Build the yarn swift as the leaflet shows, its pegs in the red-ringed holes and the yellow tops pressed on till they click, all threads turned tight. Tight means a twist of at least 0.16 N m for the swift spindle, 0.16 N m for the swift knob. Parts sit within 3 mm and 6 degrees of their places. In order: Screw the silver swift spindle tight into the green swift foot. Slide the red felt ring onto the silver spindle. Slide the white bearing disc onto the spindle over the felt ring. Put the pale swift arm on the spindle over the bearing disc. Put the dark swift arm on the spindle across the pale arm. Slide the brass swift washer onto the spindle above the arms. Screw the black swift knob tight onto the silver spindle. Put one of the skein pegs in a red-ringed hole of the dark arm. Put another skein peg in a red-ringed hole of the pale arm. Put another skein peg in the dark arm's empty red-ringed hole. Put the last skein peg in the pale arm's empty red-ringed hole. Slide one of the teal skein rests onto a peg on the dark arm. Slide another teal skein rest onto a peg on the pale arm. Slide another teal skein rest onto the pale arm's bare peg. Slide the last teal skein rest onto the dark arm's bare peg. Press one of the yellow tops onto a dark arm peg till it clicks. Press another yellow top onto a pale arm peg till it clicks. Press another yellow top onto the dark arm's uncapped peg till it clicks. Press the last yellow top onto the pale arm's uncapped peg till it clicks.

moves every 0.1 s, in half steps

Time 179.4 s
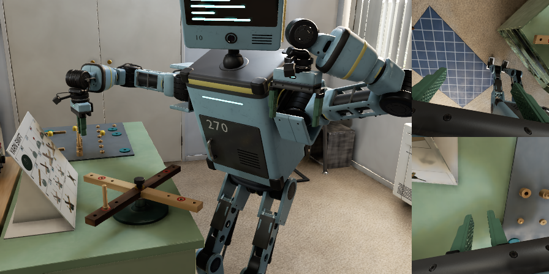C518 R380621634500600500446500584024e418574700 L556567500500600500423500564110e625548502

R458508600502498500500e539514545
R458508600500496500500
R458508602
R458510602502498500500
R461508595502498500500
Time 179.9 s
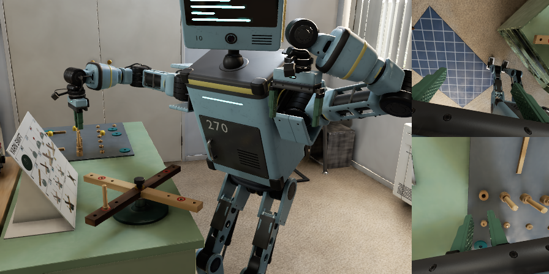C518 R368623664500600500444500583024e427575710 L556567500500600500423500564110e625548502

R465508585500498500500e518508515
R472508566500498500500
R480512547
R489520527
R496520510
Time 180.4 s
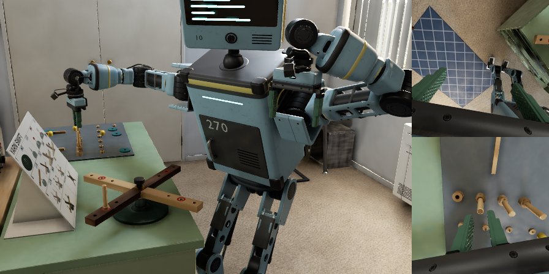C518 R363627677501600500443501582024e430576713 L556567500500600500423500564110e625548502

R500514502
hold
hold
hold
R499512496
R499526496500498502500
